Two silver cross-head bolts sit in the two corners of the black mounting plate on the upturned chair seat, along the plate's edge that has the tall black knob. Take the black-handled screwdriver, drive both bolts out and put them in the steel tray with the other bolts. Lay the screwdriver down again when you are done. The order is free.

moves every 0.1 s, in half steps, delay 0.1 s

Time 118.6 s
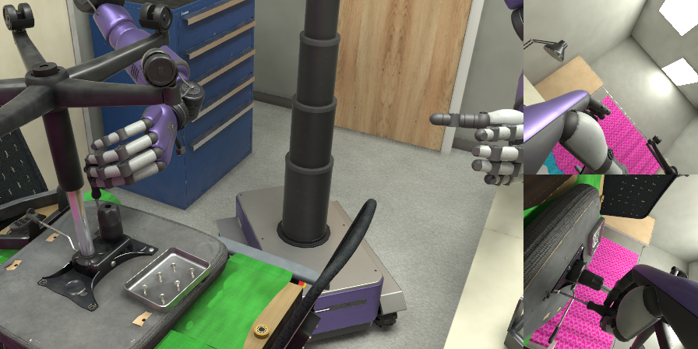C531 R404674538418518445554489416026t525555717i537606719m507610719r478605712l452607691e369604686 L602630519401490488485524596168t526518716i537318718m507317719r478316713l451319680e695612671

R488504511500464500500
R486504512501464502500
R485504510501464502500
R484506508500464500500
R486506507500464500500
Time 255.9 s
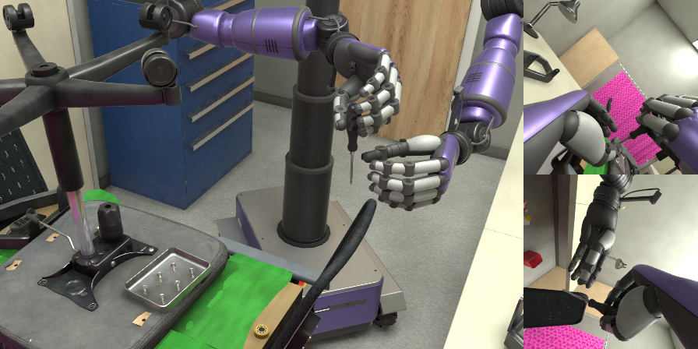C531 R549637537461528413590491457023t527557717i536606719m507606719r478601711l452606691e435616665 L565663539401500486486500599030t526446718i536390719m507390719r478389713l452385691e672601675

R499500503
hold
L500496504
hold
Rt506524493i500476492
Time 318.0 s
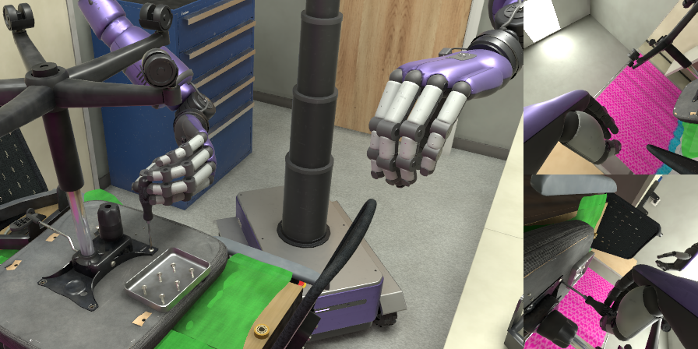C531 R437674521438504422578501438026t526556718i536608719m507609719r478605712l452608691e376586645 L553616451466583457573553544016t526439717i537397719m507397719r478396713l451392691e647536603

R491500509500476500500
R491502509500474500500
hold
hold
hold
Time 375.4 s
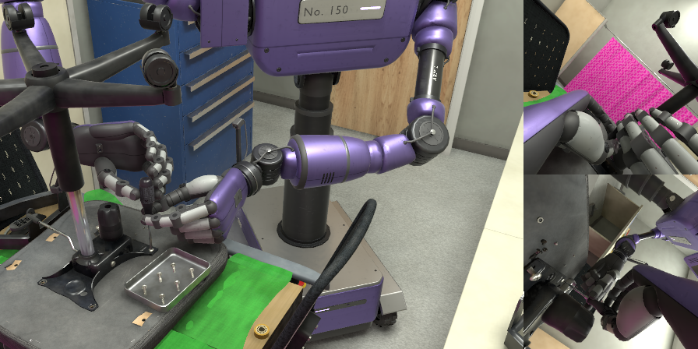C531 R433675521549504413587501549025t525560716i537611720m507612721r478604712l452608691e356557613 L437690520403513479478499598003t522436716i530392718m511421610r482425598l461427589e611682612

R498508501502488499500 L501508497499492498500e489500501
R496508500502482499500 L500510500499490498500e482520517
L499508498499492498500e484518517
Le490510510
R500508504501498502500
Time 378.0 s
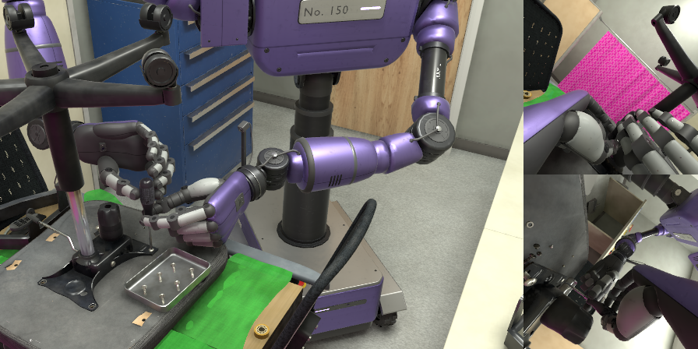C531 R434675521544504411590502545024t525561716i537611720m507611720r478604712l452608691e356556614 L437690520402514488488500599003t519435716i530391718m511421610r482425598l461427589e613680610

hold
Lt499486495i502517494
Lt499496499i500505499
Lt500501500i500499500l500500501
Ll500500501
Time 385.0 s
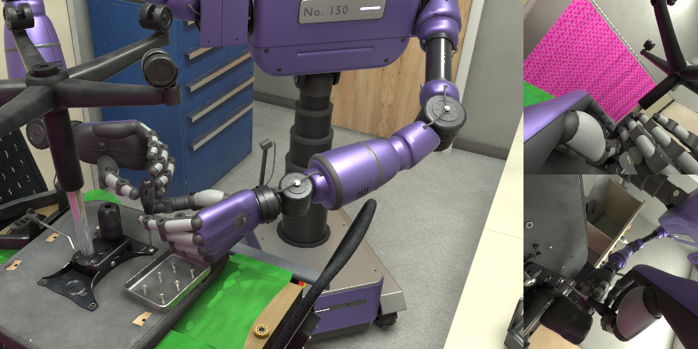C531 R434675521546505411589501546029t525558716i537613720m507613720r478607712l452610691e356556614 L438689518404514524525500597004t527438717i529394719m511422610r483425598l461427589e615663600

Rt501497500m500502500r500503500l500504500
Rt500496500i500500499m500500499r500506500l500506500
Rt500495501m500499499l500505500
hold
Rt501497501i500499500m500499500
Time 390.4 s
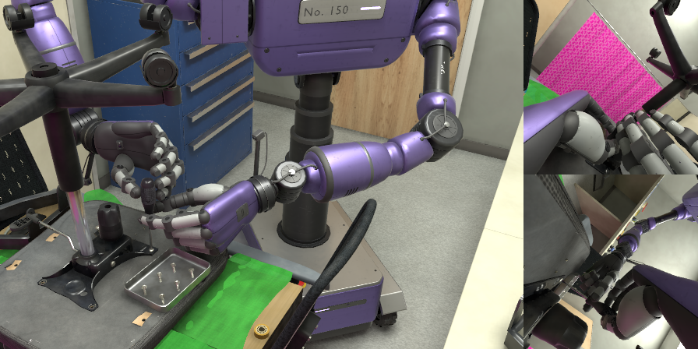C531 R435675522529499404596500529025t525561717i536611720m507612720r478606712l452610691e353560618 L438689519401514503503499600003t526437716i529393719m511422610r483425598l461427589e615680610

Le487518514
L500510500
hold
R497506504500494500500 L499510503500494500500
R494506501502484499500 L498510505500484500500
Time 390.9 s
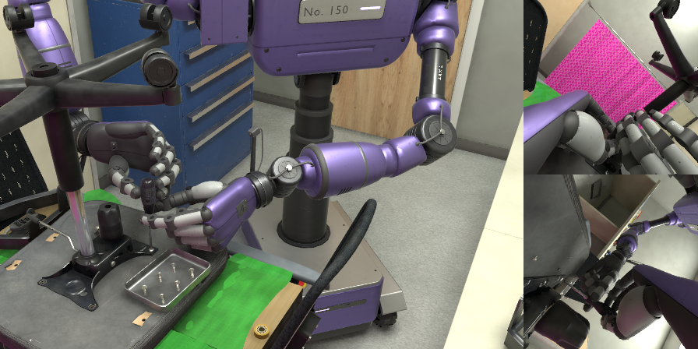C531 R435675522531499405595500531025t525561717i536611720m507612720r478606712l452610691e353560618 L438689519401514501501500600003t526437717i529393719m511422610r483425598l461427589e614683612

R491506500503480501500 L498508505500482500500
R494506501501486502500 L497508504500488500500
hold
L499510498
Rt506525492i500482494m501488494
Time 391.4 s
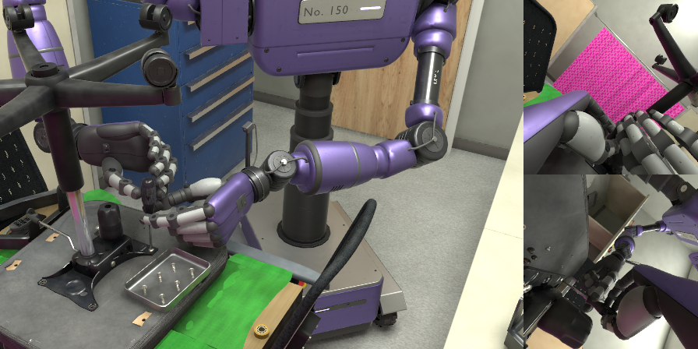C531 R434675521541500409591500541025t525561717i536611720m507613720r478606712l452610691e353560616 L438689519401514492492500600003t526437716i528393719m511422610r483425598l461427589e611690618

Le497494495
Le502486487
Le505482484
Lt501476492i504530489e505480484
R496508502500492500500 L499508503501492497500
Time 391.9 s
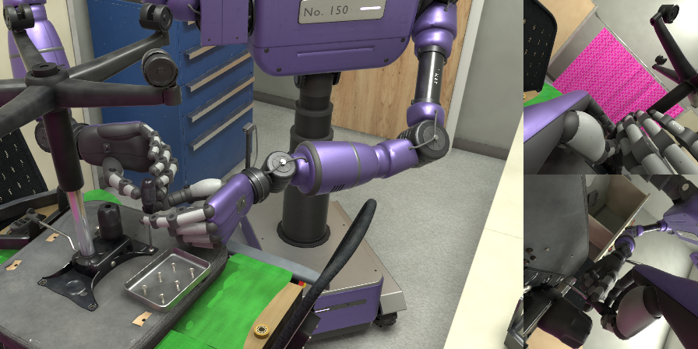C531 R434675521541500409591500541025t525561717i537611720m507612719r478606712l452610691e353560616 L438689519401513492492500600003t526437716i528393719m511422610r483425598l461427589e612687615

R494508501500484500500 L498508505501484497500e482514517
R494508501501482502500 L497508506502484499500e478518518
L496508502500490500500e486512512
R498506501 L500508500
L501508502
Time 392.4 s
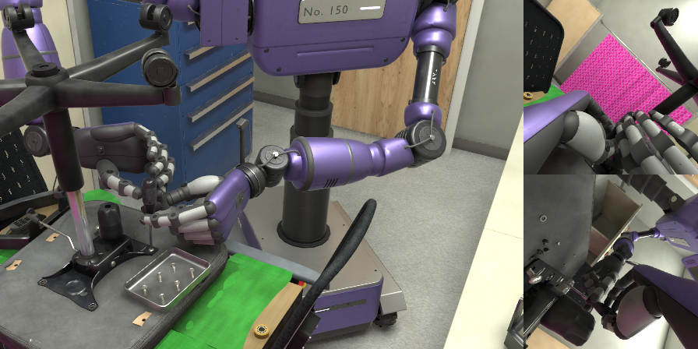C531 R434675521549500413587500549023t524562716i537611719m507611719r478606712l452610691e354561615 L437689519402514483483500599002t525436716i529394719m511422610r483425598l461427589e610689617

Rt508523492m500489496
Le501494497
Le505486488
Le508478482
Le509476479
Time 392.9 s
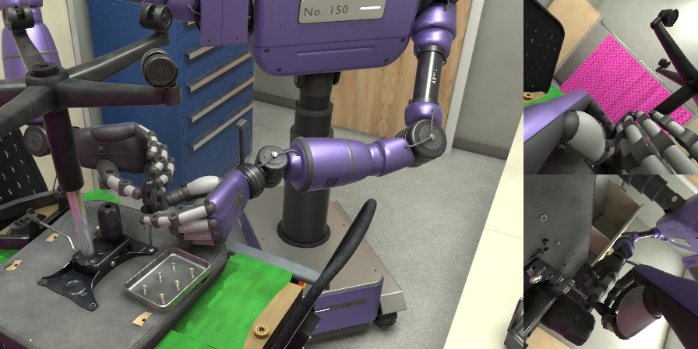C531 R434675521549499413587500549023t524562716i537611719m507611719r478606712l452610691e353561615 L437689519402514483483500599002t525436716i529394719m511422610r483425598l461427589e611686615

R498506501502496499500 L502508504502496499500e502484487
R496506500502488499500t509523493i499482494 L500508504502488499500e488502504
R493506499500486500500 L499508507501486497500e482514514
Le486512512
hold
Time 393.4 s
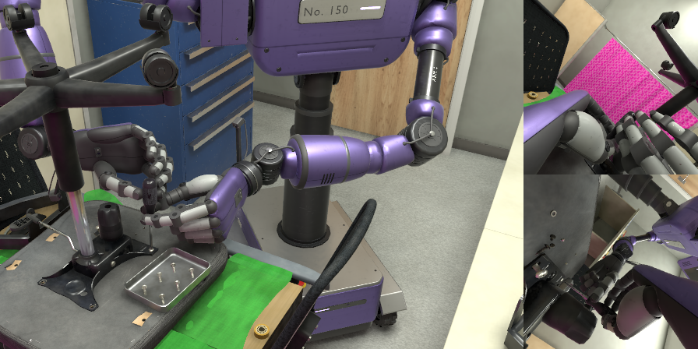C531 R434675521555499416584500555023t524562716i537611719m507611719r478606712l452610691e353563613 L437689519404514477477500597002t525436716i529394719m511422610r483425598l461427589e609686615

hold
R497506504503500501500
hold
L501508502500498500500
R498506501
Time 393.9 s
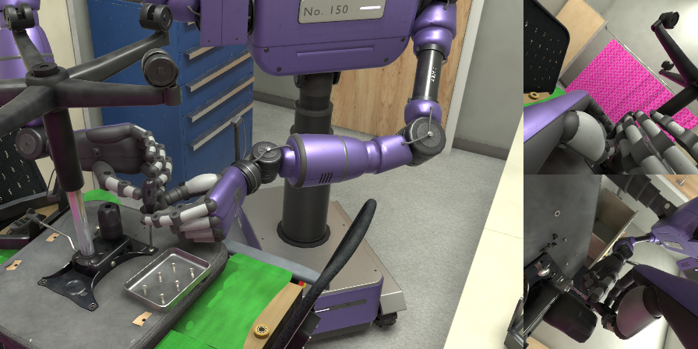C531 R434675521555500416584500555022t524562716i537610719m507611719r478606712l452610691e353563614 L437689519404514477477500597002t525436716i529394719m511422610r483425598l461427589e609686615

Rt510523493i499482494
L502508504e503496496
Le506486486
Le508478480
Le508474480
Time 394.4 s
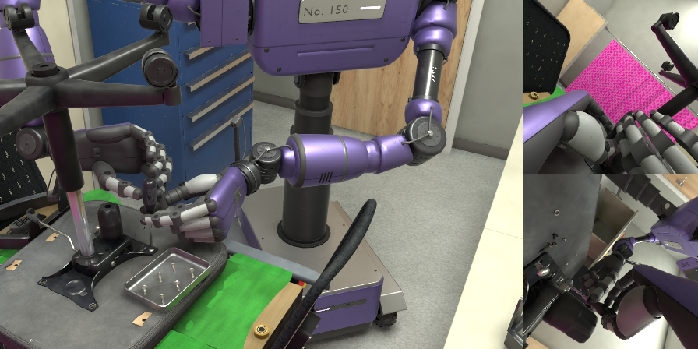C531 R434675521555500416584500555022t524562716i537610719m507610719r478606712l452610691e353563614 L437689519404514476476500597002t525436716i529394719m511422610r483425598l461427589e609683613

Le506474481
R496506500500492500500 L500508504501492497500e496482488
R495506498502486499500t511523493 L499508507501486497500e485492497
R493506499502488499500t509520494m500492497r500499500l500499500 L499508507502488499500e485498501
Rt509516495i499485495
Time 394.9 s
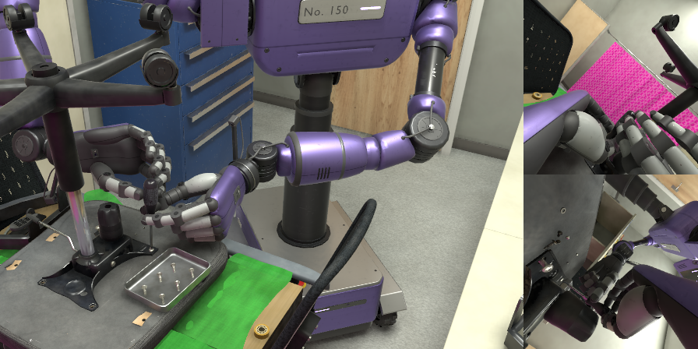C531 R434675521560499420580500560020t526563716i537609719m507610718r478606712l452610691e353565612 L437689519405514471471500596001t525435716i529394719m511422610r483425598l461427589e608679610

R498504501t507510497i499487496m500494498 Lt503480493
Rt499496501i500496499r500499500
Rt495495501i501502501m500502501
R498498501t495494502i501503501m500503502r500501500 L498506508499502498500
R496496505t496488503i500507502m500506502r500506500l500505500 L499506507499508498500e511508503
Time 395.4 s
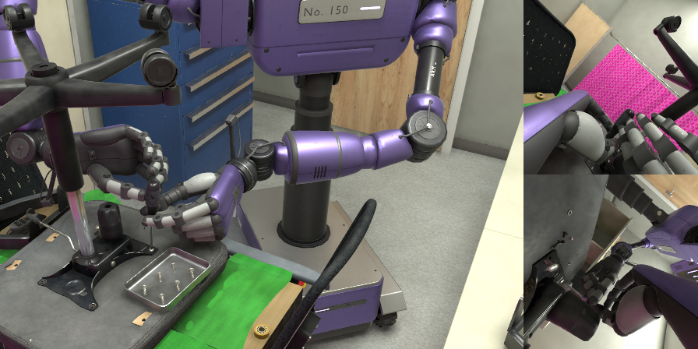C531 R434676522561500421579500561008t529571714i536603717m507606717r478605712l452609691e353565612 L438690519406514470470500595000t526433716i529394719m511422610r483425598l461427589e608679610

R495494507500504500500t498480503i500511502m500509501r500512500l500511500 L498506505500512500500e516512505
R500492509500512500500t499478503i500512502m500510501r500512500l500513500 L499508503500514500500e518510504
R502492508500514500500t500485501i500509500m500506500 L502504504500512500500e515508503
Lt502483494i502515494
Ri500501500m500501500 Lt502483494i502514495
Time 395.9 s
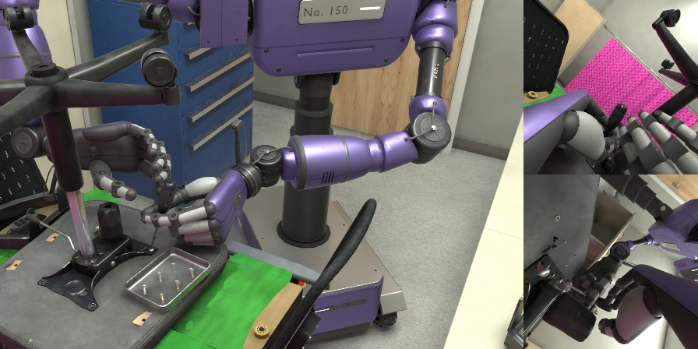C531 R433674523555500416584500555046t526547718i537618719m507618719r478618712l452622691e354561614 L437691519403514480480500598000t527427714i530407715m511422610r483425598l461427589e612680610

Ri500499500m500499500 Lt502483494i502515495
Lt502483494i503516494
Lt502482493i503518493
hold
hold
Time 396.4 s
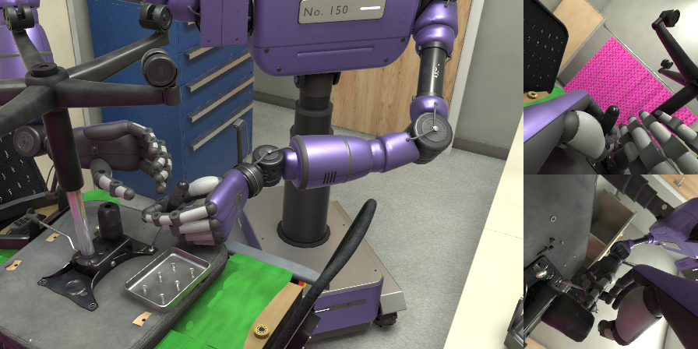C531 R433674523555500417583500555046t526546717i537618719m507618719r478619712l452622691e354561614 L438691519403514480479500598000t527426714i530406716m511422610r483425598l461427589e612680611

Lt502485494i502515494m500499498r499498498l500499499
Lt501492497i501508497m500499495r499499496l499499497
R499498503 L501498502t500499499i500501500r500499496l499499497
Lt499506501i499494502m500499496r500498496l499498497
Lt499509502i498491503m500499500r500498500l501500500
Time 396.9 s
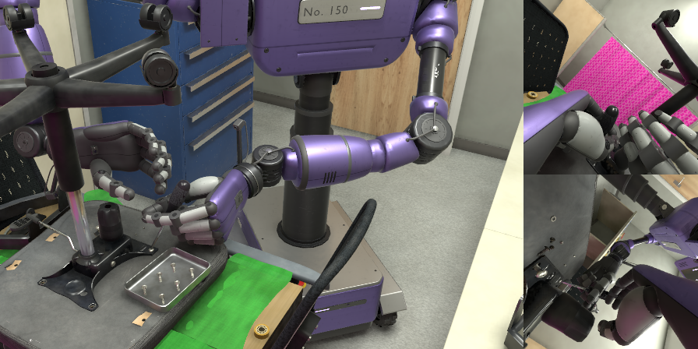C531 R433674523555500417583500555046t526546717i537618719m507618719r478619712l452622691e354561614 L438691519403514480479500598000t527428714i529405716m511420605r483424594l460425586e612680611

Lm499501506r500501505l502502504
Lt501493498i501506498m499503510r501503508l503504507
L499498503t503479493i504520492l502503506
Lt503475491i505524490m500500503r500500501l501500502
Lt502482493i503516493m500499498r500499498l500499498
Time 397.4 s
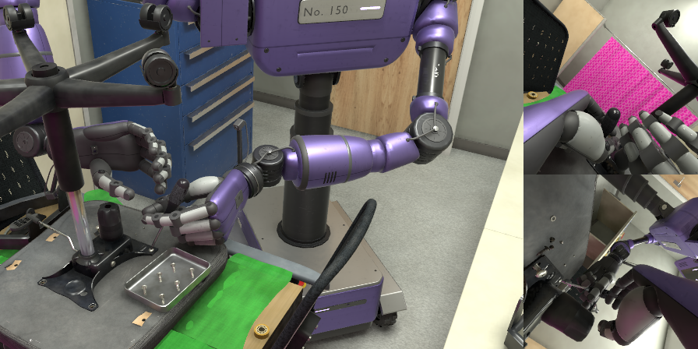C531 R433674523555500417583500555046t526546717i537618719m507618719r478619712l452622691e354561614 L438691519403514480479500598000t528426713i530406716m511423614r484426601l462429592e612680611

Lt501490496i501509497m500499495r500499496l500499496
Lt500497499i499502500m500499495r500499496l499499497
Lt499505501i498495502m500499495r499499496l499499497
Lt499511503i498489503m500499496r499499496l499498497
Lm500500501r500500501l501500501
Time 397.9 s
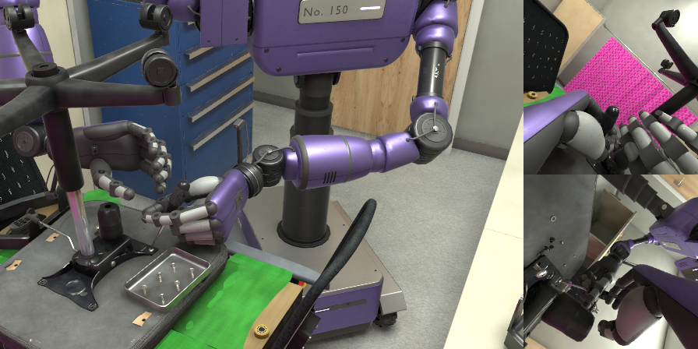C531 R433674523555500417583500555046t526546717i537618719m507618719r478619712l452622691e354561614 L438691519403514480479500598000t527428714i529403717m511421607r483425596l460426587e612680611

Lt500501500i500499500m500502507r500502506l502502505
Lt501485495i502514495m500502509r500502507l502503506
Lt503473491i504525491m500501505r500501503l501501503
Lm500499500r500499499l500499499
Lt501487496i502511496m500499495r500499496l500498496
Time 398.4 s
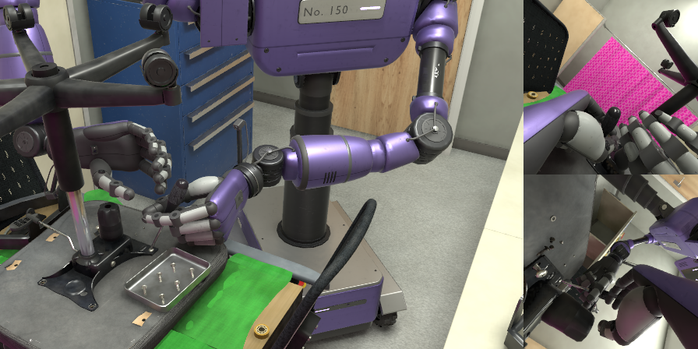C531 R433674523555500417583500555046t526546717i537618719m507618719r478619712l452622691e354561614 L438691519403514480479500598000t528425713i531405716m511422614r483426601l461428592e612680611

Lt500495498i500504498r500499496
Lt500502500i499498501m500499495r500499496l500498497
Lt499509502i498491503m500499495r500499496l499498497
Lt499511503i498489504m500499498r500498498l500499499
Lt500504501i499496501m500501505r500501504l501502504
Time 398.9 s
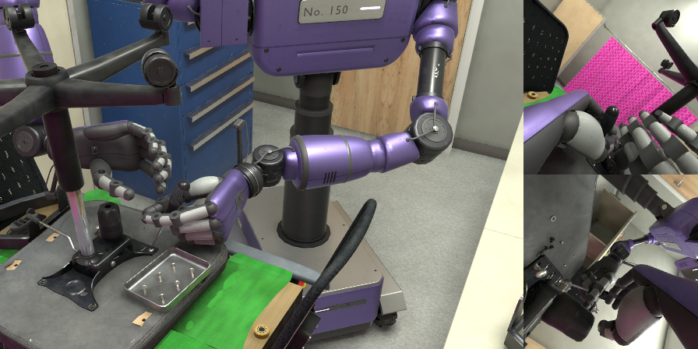C531 R433674523555500417583500555046t526546717i537618719m507618719r478619712l452622691e354561614 L438691519403514480479500598000t527430714i529398718m511420606r483424595l460425586e612680611

Lt501488496i501512495m500502508r500502507l502503506
Lt503475491i504524490m500501506r500502504l501502504
Lm500500501r499500500l501500500
Lt501488496i501510497m500499496r500499496l500498497
Lt500496498i500503499m500499495r500499496l500498497
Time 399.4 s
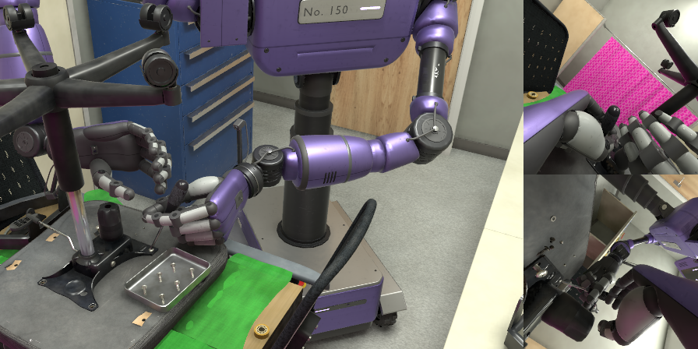C531 R433674523555500417583500555046t526546717i537618719m507618719r478619712l452622691e354561614 L438691519403514480479500598000t528424713i531404716m511422612r483426600l461427591e612680611

Lt500503501i499497502m500499495r500499496l499499497
Lt499509502i498491503m500499496r500499496l499498497
Lt499510503i498489504m500499499r499498498l500500499
Li498492502m500501503r500500502l501501502
Lt501495499i501505498m500502508r500502506l502503505
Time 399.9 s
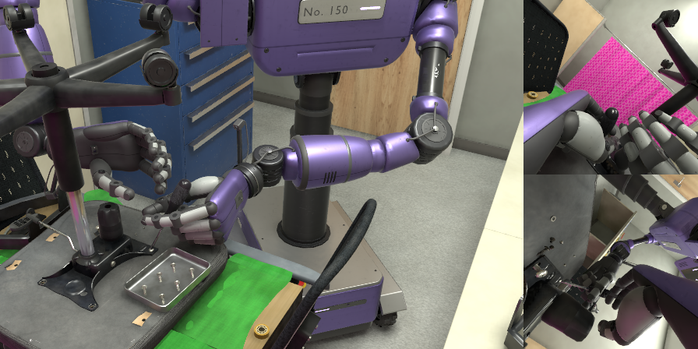C531 R433674523555500417583500555046t526546717i537618719m507618719r478619712l452622691e354561614 L438691519403514480479500598000t526433715i528393720m511420606r483424595l460425586e612680611

Lt502481494i503518493r500502506l502503505
Lt503475491i504524491m500500503r500501502l501501502
Lt502481493i503516493m500500499r500499499l500499499
Lt501490496i501509497m500499495r500499496l500498496
Lt500497499i500502500r500499496
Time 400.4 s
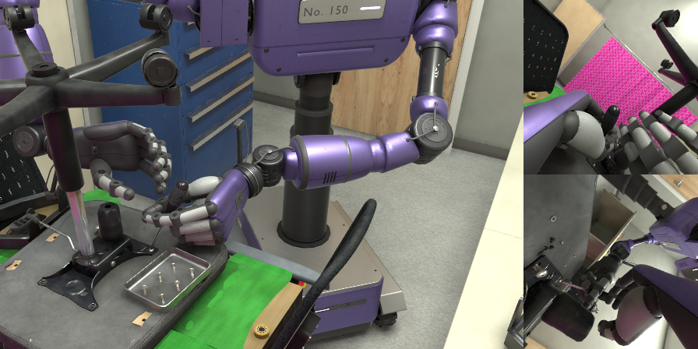C531 R433674523555500417583500555046t526546717i537618719m507618719r478619712l452622691e354561614 L438691519403514480479500598000t528423713i531403716m511422612r483425599l461427590e612680611

Lt499504501i498496502m500499495r499499496l500498497
Lt499511503i498490503m500499496r499499496l499498497
Lt499512503i498490503m500499500r500499500l500500501
Lt500501500i499500500m500502507r500501505l502503505
Lt501484495i502517494m500502508r500502507l502503506
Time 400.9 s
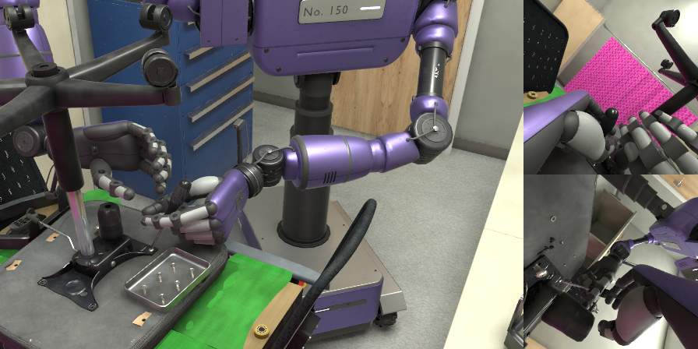C531 R433674523555500417583500555046t526546717i537618719m507618719r478619712l452622691e354561614 L438691519403514480479500598001t527434715i529392720m511420606r483424595l460425587e612680611

Lt503475491i504526490m500501505r500501503l501501503
Lt502480493i503519493m500499500r500500499l500499500
Lt501490496i501510496m500499495r500499496l500498496
Lt500497499i500503500r500499496
Lt499504501i499496502m500499495r500499496l499498497
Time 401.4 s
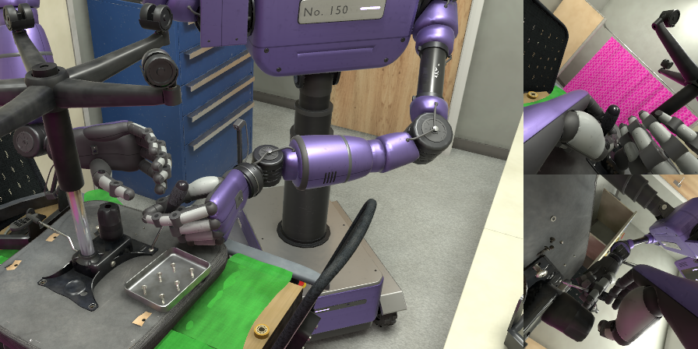C531 R433674523555500417583500555046t526546717i537618719m507618719r478619712l452622691e354561614 L438691519403514480479500598000t527424713i530403716m511421610r483425598l461426589e612680611

Lt499511503i498490504m500499496r500499496l499498497
Lt499512503i498489503m500499500r500499500l500501500
Lt500501500i500499500m500502507r500501505l502503505
Lt502484495i503515494m500502508r500502507
Lt503474491i504524490m500501505r500501504
